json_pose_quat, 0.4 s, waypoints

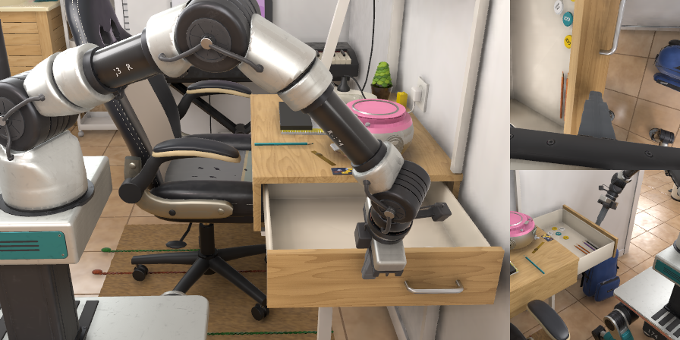R 589 2 86, 0 50 -87, 0 -87 -50, 0. Camera 365 -874 701, 1 91 -42, 100 -2 -1
{"arm": {"position": [0.589, 0.002, 0.086], "rotation": [0.258, -0.966, 0.000, 0.001], "gripper": 0.000}}

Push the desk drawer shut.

{"arm": {"position": [0.588, 0.019, 0.086], "rotation": [0.258, -0.966, 0.000, 0.000]}}
